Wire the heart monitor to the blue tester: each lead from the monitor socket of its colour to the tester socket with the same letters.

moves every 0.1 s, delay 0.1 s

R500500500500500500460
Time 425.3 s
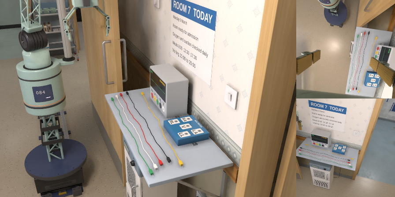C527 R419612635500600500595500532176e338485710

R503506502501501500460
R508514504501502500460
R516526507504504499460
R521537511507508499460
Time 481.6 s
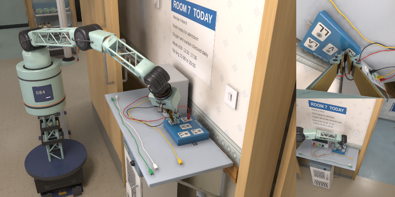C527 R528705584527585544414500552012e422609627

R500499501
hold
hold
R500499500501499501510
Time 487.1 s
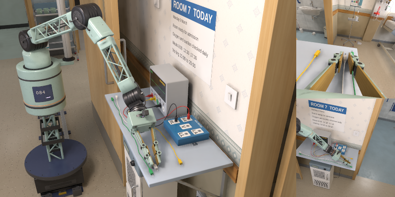C527 R501715513528549418405500468021e420584635

hold
R500500500500500500479
hold
hold
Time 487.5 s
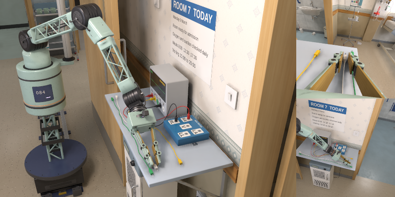C527 R501715513528549418405500468012e420585635

hold
hold
hold
R501496503502501499500
R503488508504503497500
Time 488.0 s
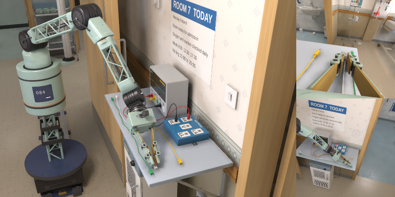C527 R501715513528550418405500468012e420584635

R506481515507507495500
R511479521511511492500
R514482524513513491500
R516484525513512490500
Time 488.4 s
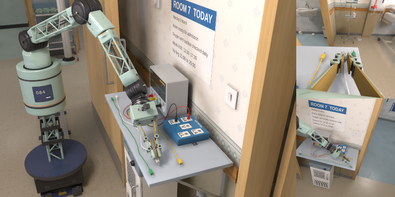C527 R504708520524556421403513480012e421575642

R516486523513512490500
R515487522513512490500
R515488522514511490500
R514490521513511491500
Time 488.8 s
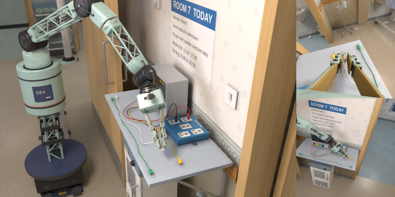C527 R511702531519568429405530502012e422569648

R513490520513510491500
R514491520514510492500
R513492520514510492500
R514494520515509492500
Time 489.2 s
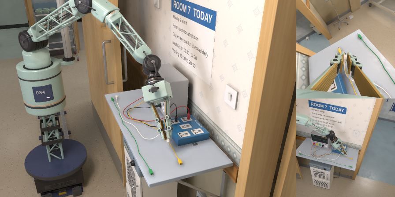C527 R517697540518578440411539524012e423567650

R514494521516509491500
R514494521517509491500
R515496522519509492500
R516497524521510492500
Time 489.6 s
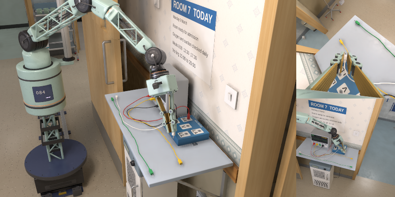C527 R522694548520587454420541544012e422567650

R517497525523510491500
R518498526525509490500
R517500526527509489500
R518502526529509489500
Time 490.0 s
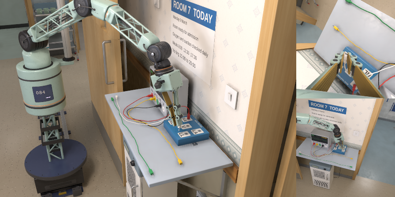C527 R531693561526595484435530570012e422574644

R518504526528508489500
R516508524527508490500
R513512520522507491500
R508515512516505493500
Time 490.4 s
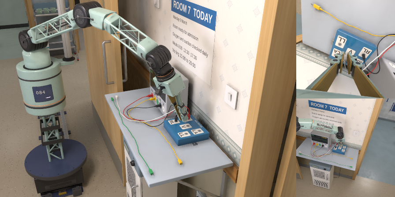C527 R539694572538591515448508585012e422587635

R503514506509503496500
R500508502504501498500
hold
hold
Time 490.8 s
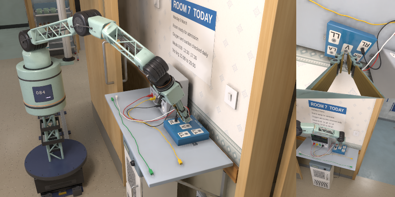C527 R541699575544587524451500587012e421591632

R500501499500500501500
R500501499
hold
hold
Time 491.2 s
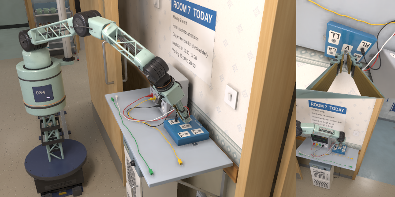C527 R541699575543587524451500587012e421593632

R499503500
R499507500501500499500
R500509500
R500508500
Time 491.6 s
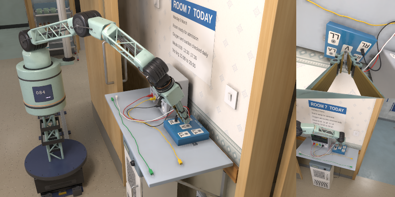C527 R540701575544587524451500587012e421594631

R500509500
R499512500
R500514500
R500514500
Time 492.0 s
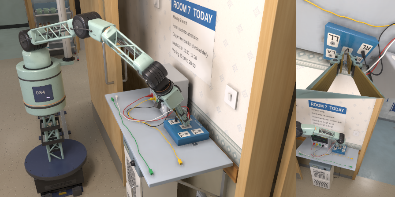C527 R540703575544586525451500587012e421594631

R500514500
hold
hold
R500504501
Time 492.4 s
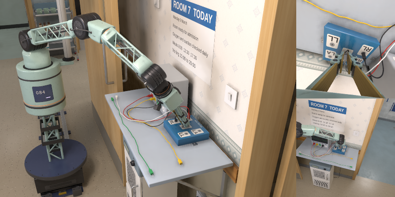C527 R540705575545585525451500587012e421595630

R500500501
R500499501
hold
hold
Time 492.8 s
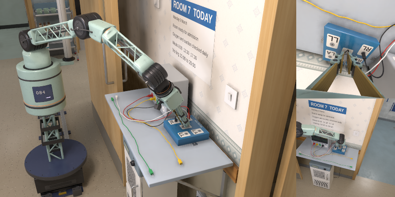C527 R541705575544586524452500587012e421595631

R499499500501500500510
R499499500501500501509
hold
R499499501500500500500
